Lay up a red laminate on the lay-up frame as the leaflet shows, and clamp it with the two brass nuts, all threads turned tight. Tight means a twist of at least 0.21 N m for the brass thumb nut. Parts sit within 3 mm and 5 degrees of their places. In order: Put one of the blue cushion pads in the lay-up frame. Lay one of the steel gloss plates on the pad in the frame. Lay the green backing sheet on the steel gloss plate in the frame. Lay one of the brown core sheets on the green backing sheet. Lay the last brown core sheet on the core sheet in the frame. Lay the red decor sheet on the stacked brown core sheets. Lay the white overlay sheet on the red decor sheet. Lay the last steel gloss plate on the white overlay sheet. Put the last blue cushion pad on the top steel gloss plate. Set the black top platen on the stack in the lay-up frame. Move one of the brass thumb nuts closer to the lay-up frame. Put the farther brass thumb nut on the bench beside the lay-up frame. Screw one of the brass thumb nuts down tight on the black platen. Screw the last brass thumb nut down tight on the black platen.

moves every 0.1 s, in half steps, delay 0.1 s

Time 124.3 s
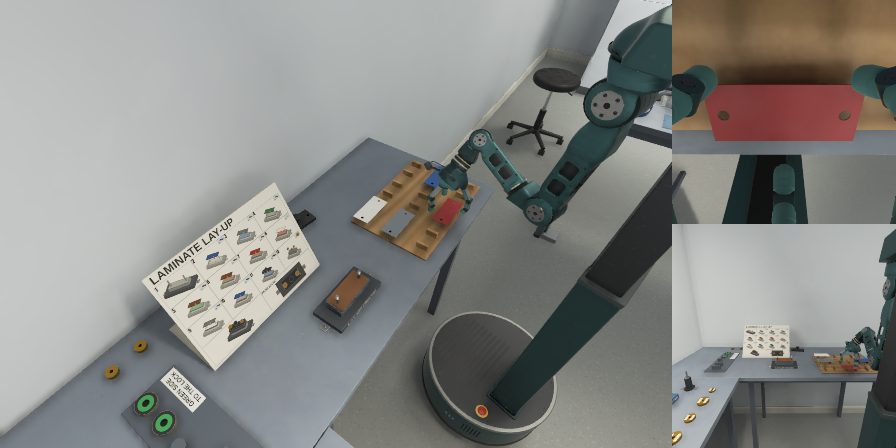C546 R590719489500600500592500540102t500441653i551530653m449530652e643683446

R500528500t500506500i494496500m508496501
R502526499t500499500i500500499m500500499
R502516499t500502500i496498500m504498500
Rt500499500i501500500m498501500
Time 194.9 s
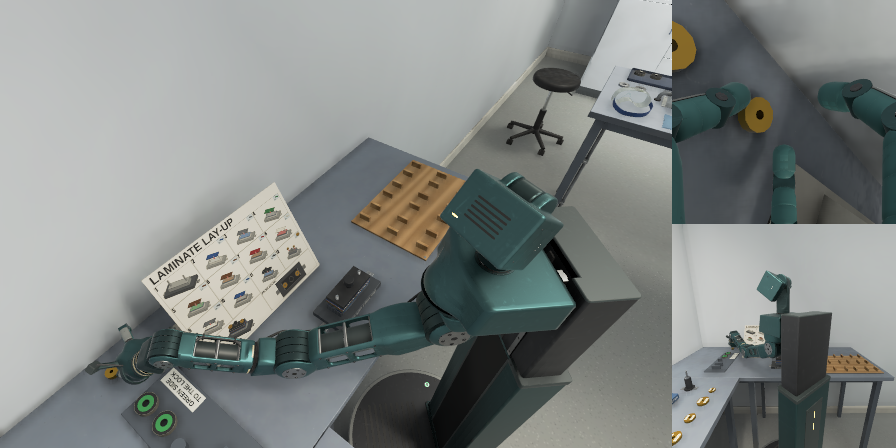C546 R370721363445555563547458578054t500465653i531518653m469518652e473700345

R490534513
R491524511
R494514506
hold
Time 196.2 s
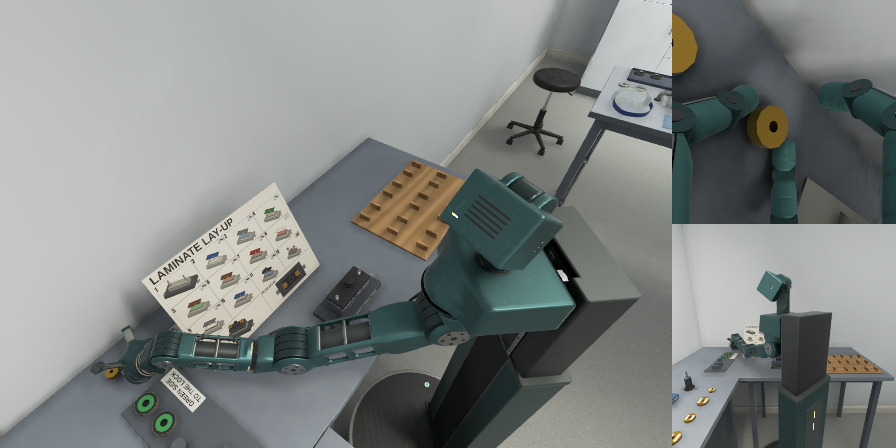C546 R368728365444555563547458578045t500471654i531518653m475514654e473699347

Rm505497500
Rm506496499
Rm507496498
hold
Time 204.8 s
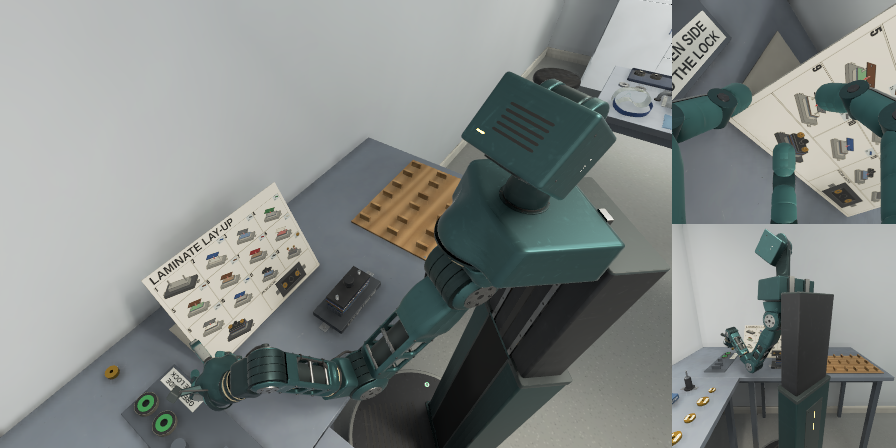C546 R421698342439551560543458580051t500466653i529517653m471517653e510707337

R397458501501480503500
R397458501501480503500
R397458501501480503500
R400460500501480503500
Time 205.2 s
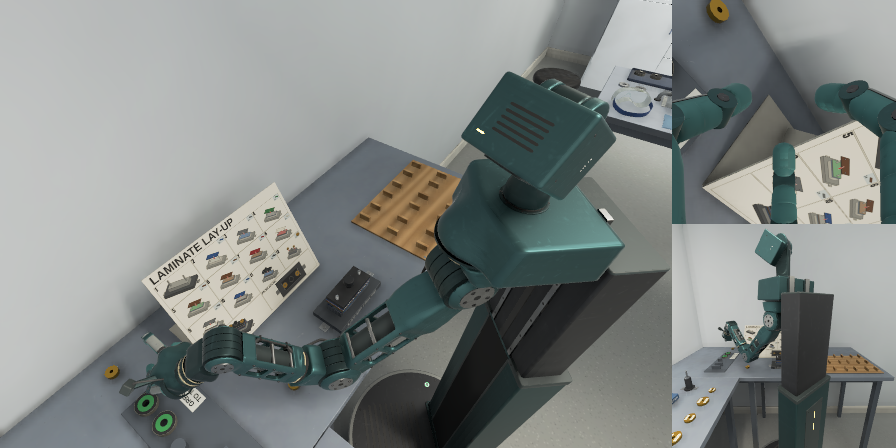C546 R399690342430550552532457584051t500466653i529517653m471517653e495695339

R398460502501480503500
R397462503501482503500
R402466508501482503500
R408472512502482501500
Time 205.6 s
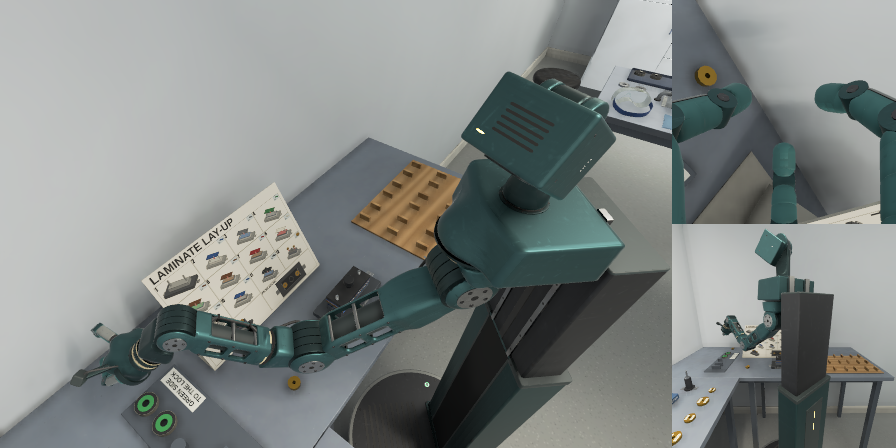C546 R378681342424548543522456587051t500466653i529517653m471517653e481680342

R428482515502488501500
R450492514
R474500508
R492500502500498500500
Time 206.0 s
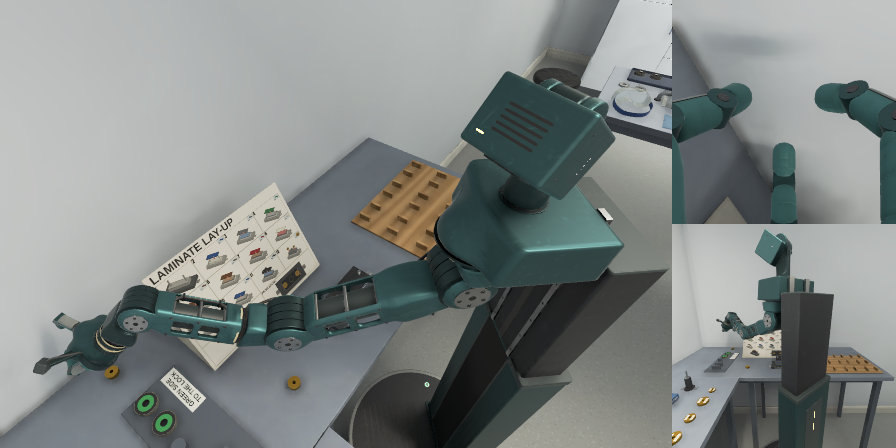C546 R362677345420547537515455588051t500466653i529517653m471517653e473664345

hold
hold
hold
hold
R501502498
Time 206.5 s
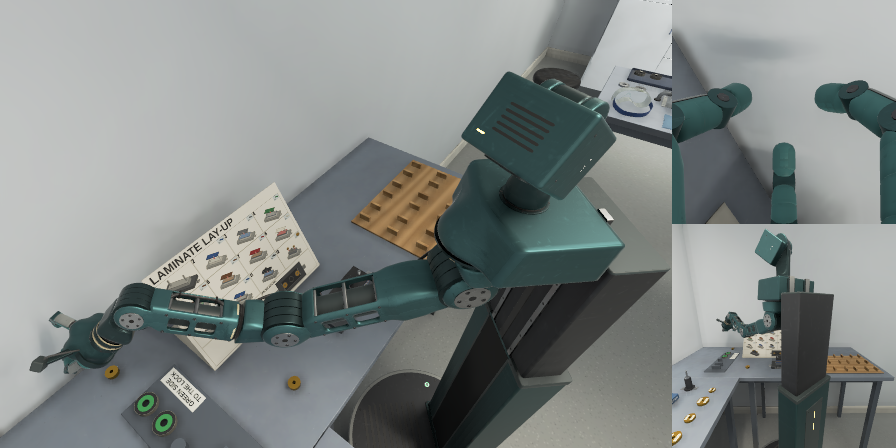C546 R361677346420547537514455588051t500466653i529517653m471517653e472662345

R501510498e500512500
R500524500e500526500
R500538500e500538500
R500546500e502546501
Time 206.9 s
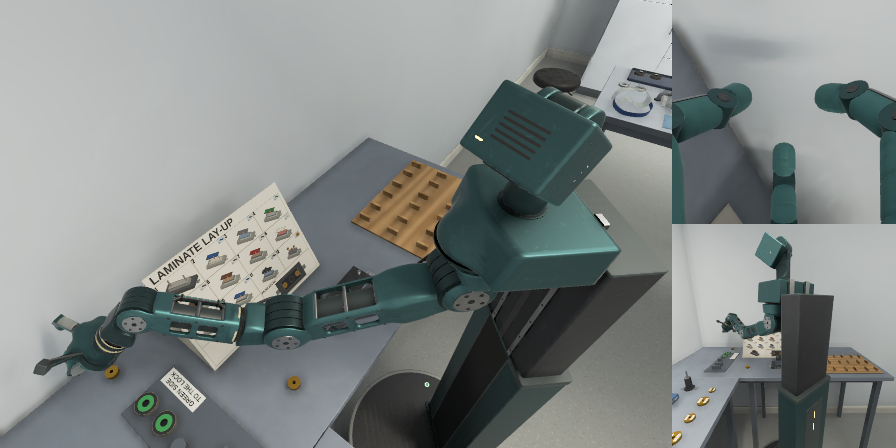C546 R361681345420547537514455588051t500466653i529517653m471517653e472665345

R500556500e502550501
R500556500e502550501
R500548500e500546500
R500540500e500544500
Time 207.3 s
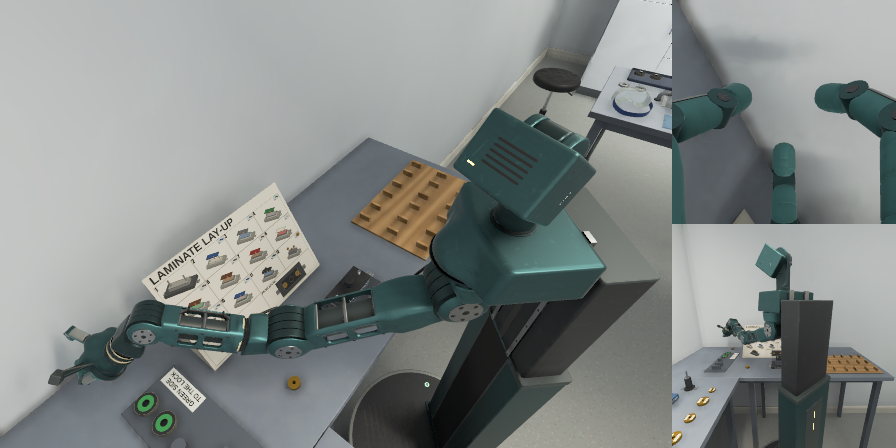C546 R361692345420547537514455588051t500466653i529517653m471517653e473675345

R500544500e500546500
R500546500e500546500
R500546500e500546500
R500544500e500546500
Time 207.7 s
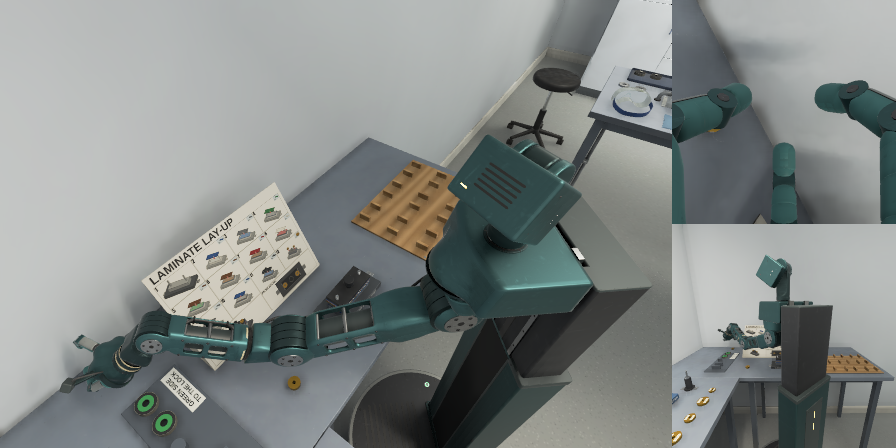C546 R361701345420547537514455588051t500466653i529517653m471517653e473684345

R500544500e500546500
R500546500e500546500
R500544500e500546500
R500544500e500546500
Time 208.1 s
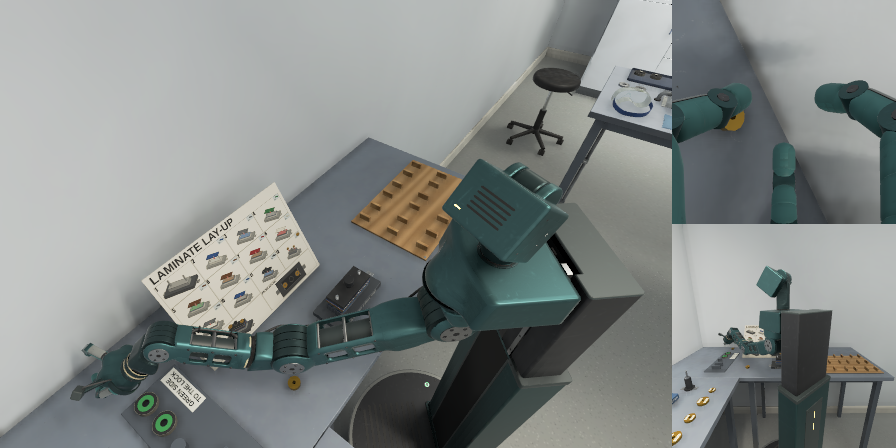C546 R361711345420547537514455588051t500466653i529517653m471517653e473694345

R500538500e500544500
R500530500e497536501
R500516500
hold
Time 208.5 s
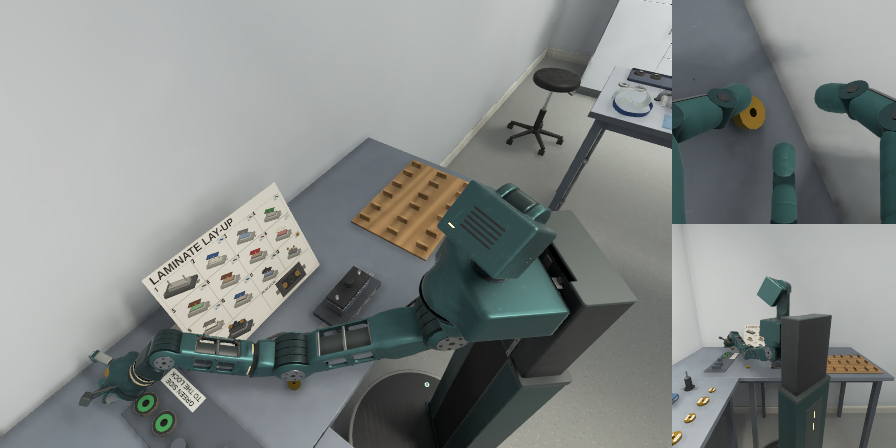C546 R361718345420547537514455588051t500466653i529517653m471517653e472703345

hold
hold
hold
R493512503
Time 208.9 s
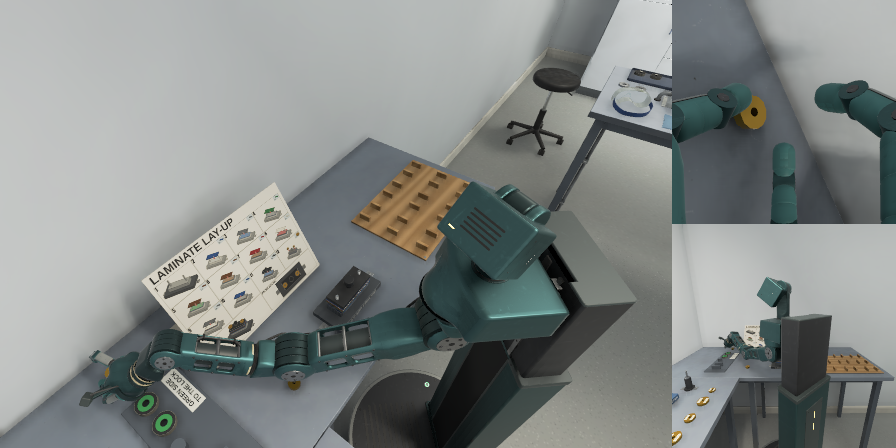C546 R361718345420547537514455588051t500466653i529517653m471517653e472703345

R487524506
R483532509499500502500
R483534508
R483532508
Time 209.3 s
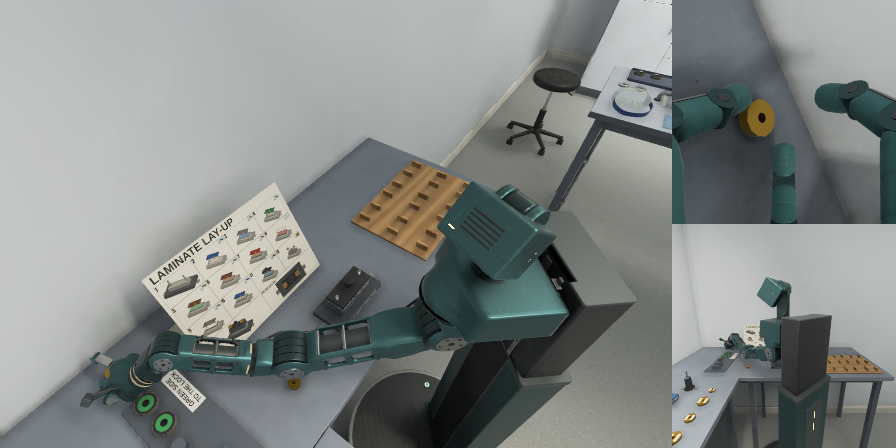C546 R358723347420547536514456589051t500466653i529517653m471517653e472702346

R485526505
R492514502
hold
hold
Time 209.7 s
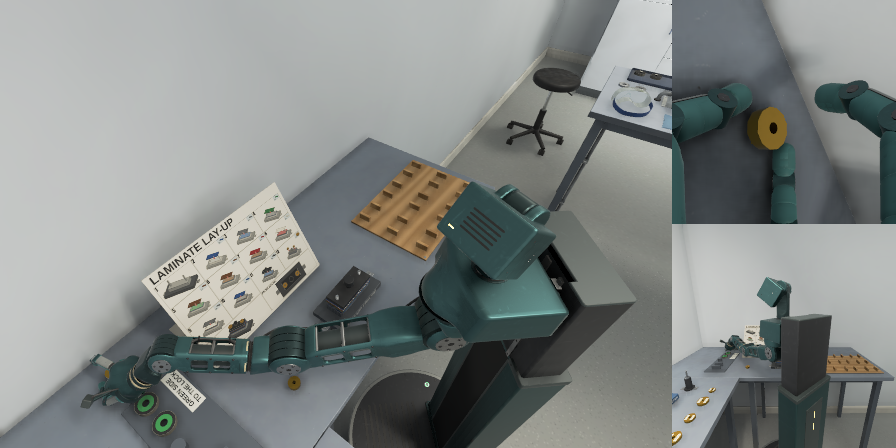C546 R356727347419547536514456589051t500466653i529517653m471517653e471698347

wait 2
Rt500507500m504498501
hold
Rt500507500
Rt500506500m504498501
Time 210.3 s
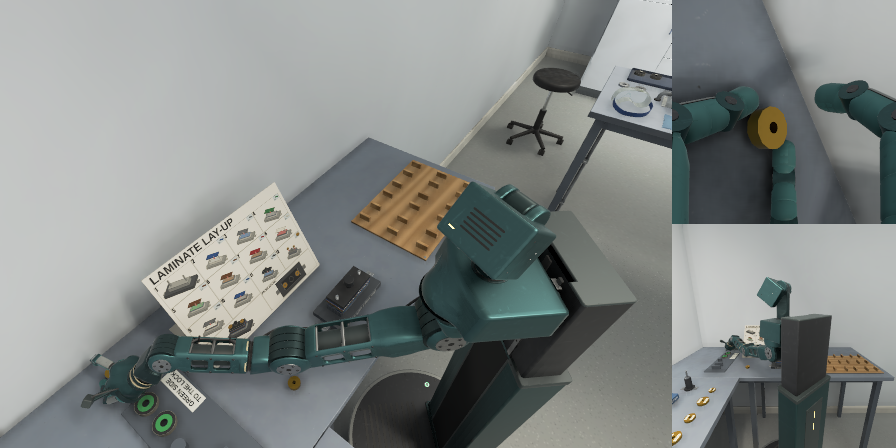C546 R356727347419547536514456589045t500472653i529517653m474515653e471698347

Rm504498501
Rm504498501
Rm505497500
Rt500503499m506497499
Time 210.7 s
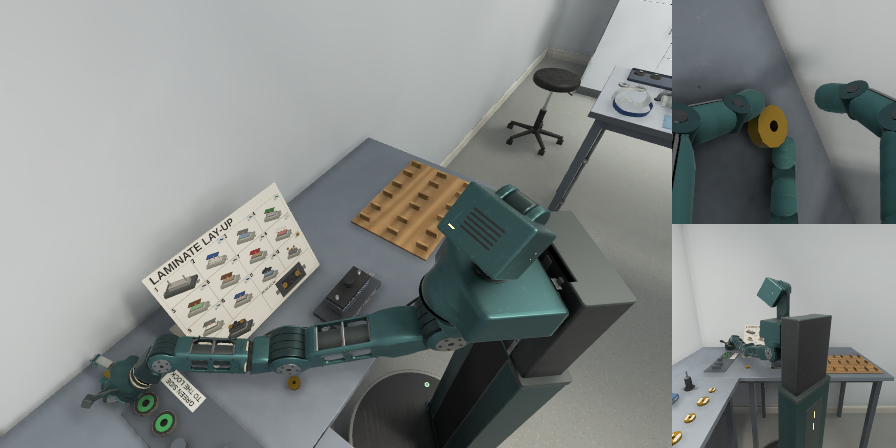C546 R356727347419547536514456589041t500475653i529517653m476514655e471698347

Rt500504498
Rt500505498
Rt500506497
Rt500507497
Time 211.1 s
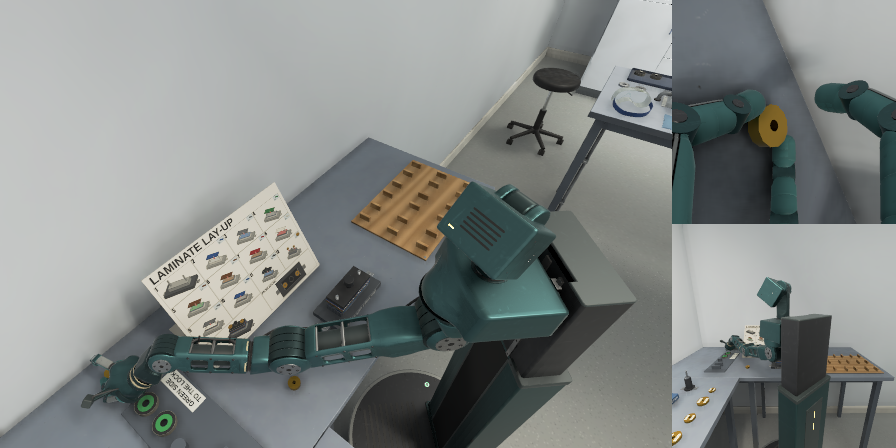C546 R356727347419547536514456589040t500476653i529517653m477513655e471698347

hold
R501496503
R501490503e501490503
R500482500e499480502
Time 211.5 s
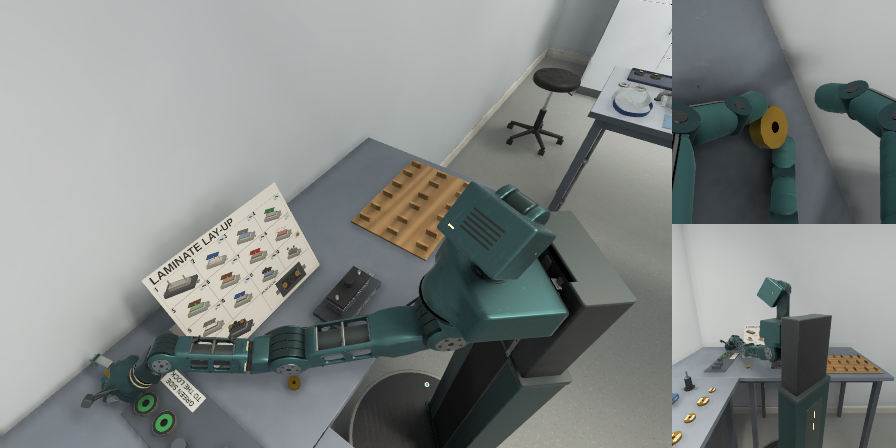C546 R356727348419547536514456589039t500478652i529517653m476514656e471698347

R500472500e500472500
R501466498e500468500
R500456500e500460500
R500452500e500458500
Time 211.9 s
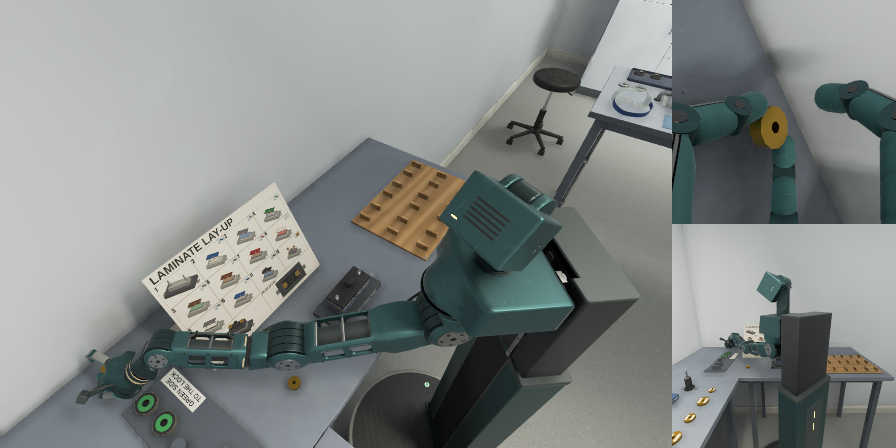C546 R356721348419547536514456589039t500478652i529517653m476514656e471693347

R500448500e499458502
R500456500e500462500
R500462500e500464500
R500466500e502464501
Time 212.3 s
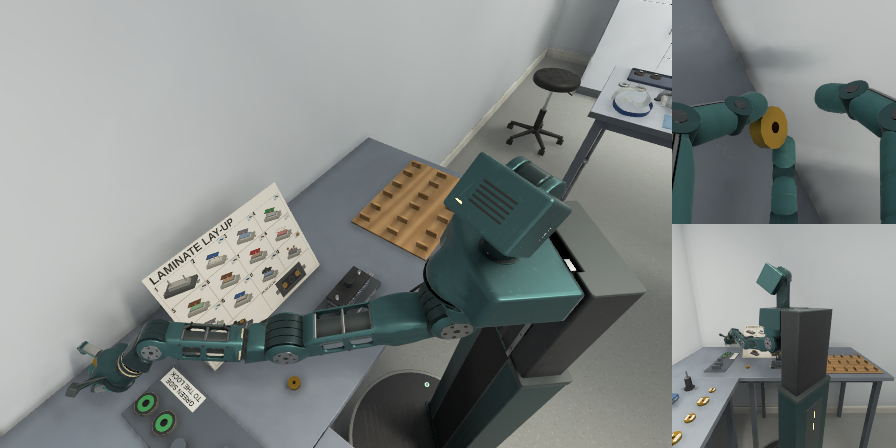C546 R356711348419547536514456589039t500478652i529517653m476514656e470684347

R500464500e502464501
R502460501e500462500
R502456501e502458501
R500454500e500454500
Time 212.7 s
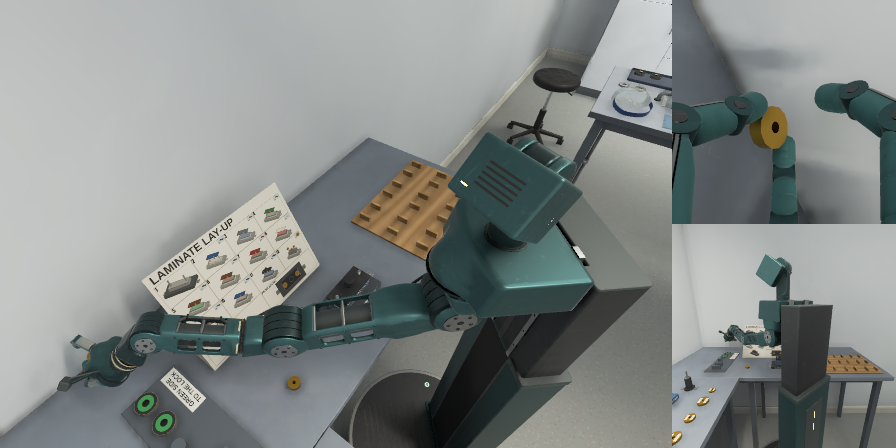C546 R356703348419547536514456589039t500478652i529517653m476514656e471677347

R501460498e500458500
R501458498e500458500
R500454500e500456500
R500458500e499458502
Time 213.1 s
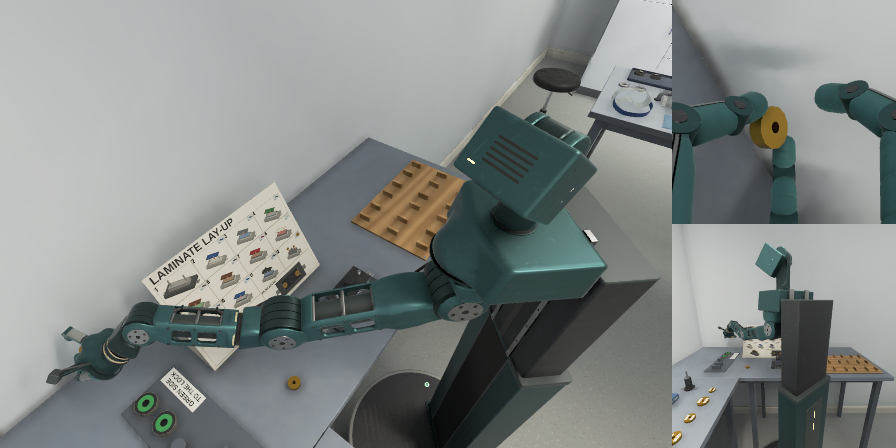C546 R356694348419547536514456589039t500478652i529517653m476514656e471668347

R500462500e499460502
R500462500e500462500
R500460500e500462500
R500460500e502462501
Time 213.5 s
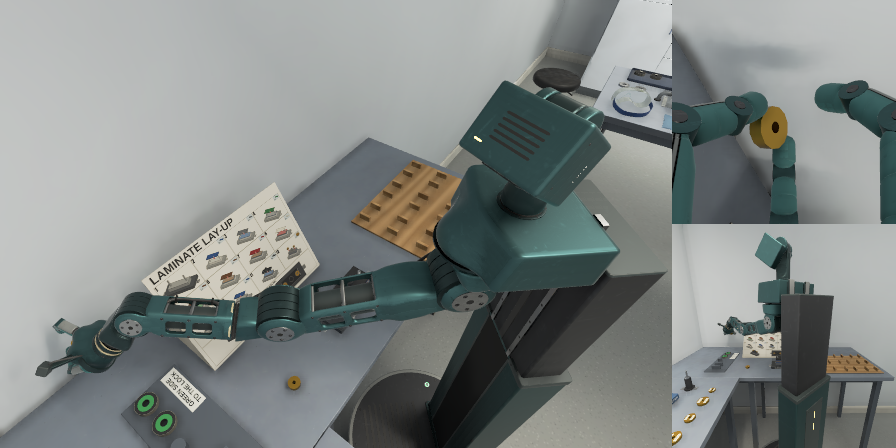C546 R356686348419547536514456589039t500478652i529517653m476514656e470659347

R502460501e502462501
R502456501e500458500
R500456500e500456500
R500460500e500458500
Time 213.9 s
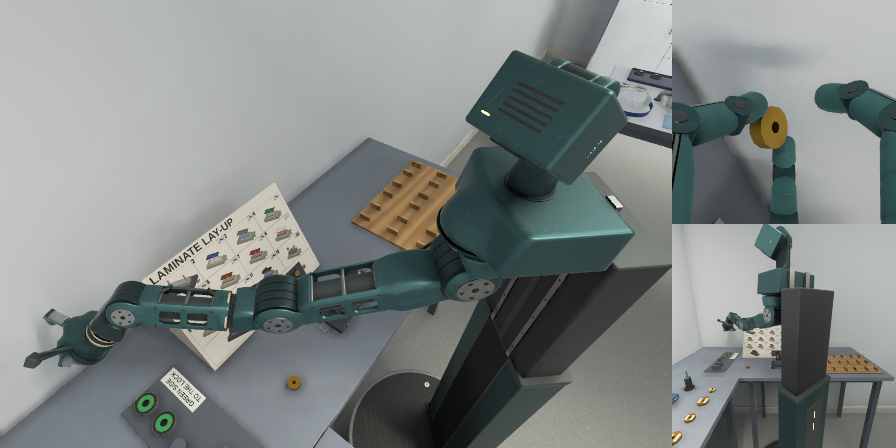C546 R356677348419547536514456589039t500478652i529517653m476514656e471651347

R500460500e500460500
R500460500e500460500
R500458500e500460500
R500460500e500462500
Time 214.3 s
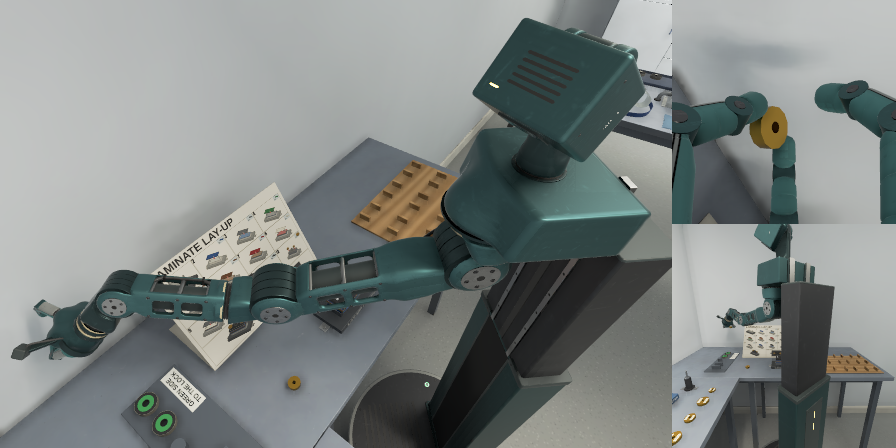C546 R356669348419547536514456589039t500478652i529517653m476514656e471642347

R500464500e500464500
R500464500e502464501
R500462500e502464501
R501462498e502464501
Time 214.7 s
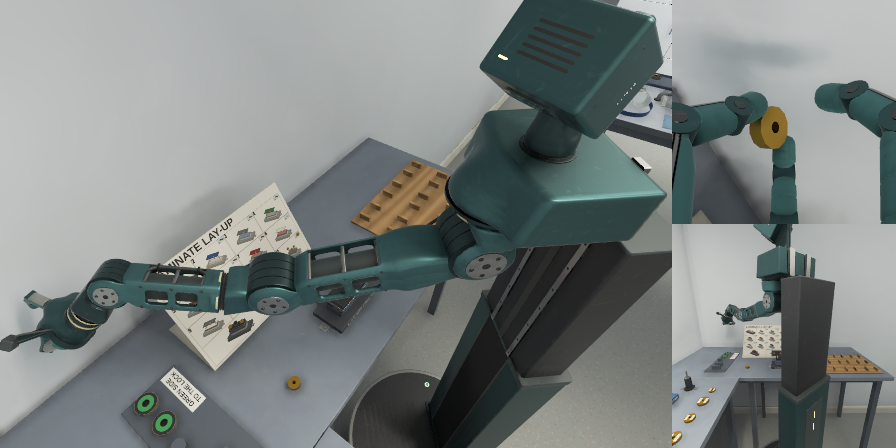C546 R356662348419547536514456589039t500478652i529517653m476514656e470635347

R503464499e502462501
R502456501e500456500
R500452500e499454502
R500456500e499458502
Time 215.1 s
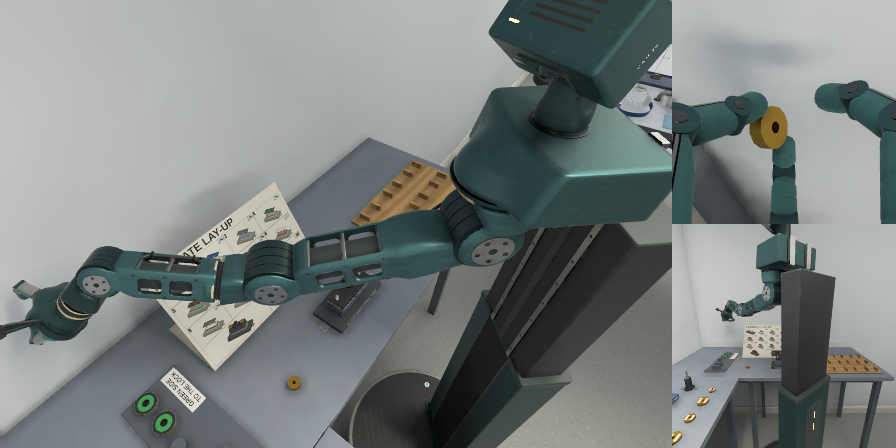C546 R356653348419547536514456589039t500478652i529517653m476514656e471626347

R500462500e500462500
R500464500e500464500
R500470500e502466501
R500476500e502468501
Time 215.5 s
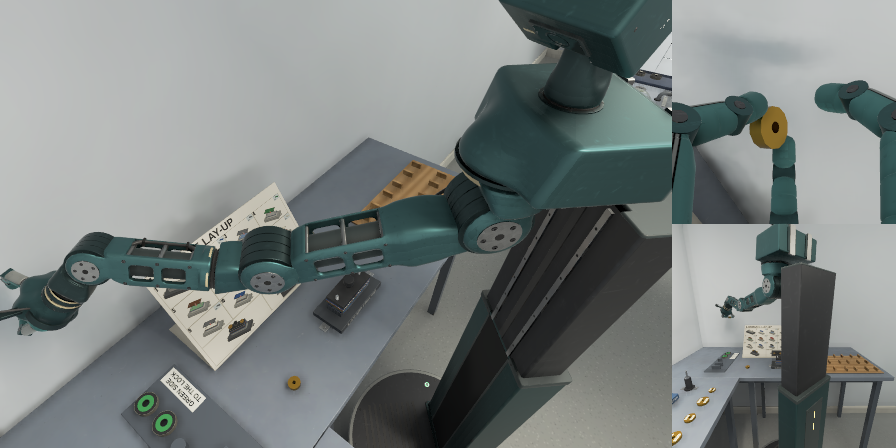C546 R356645348419547536514456589039t500478652i529517653m476514656e470618347

R502486501e502478501
R502494501
hold
hold
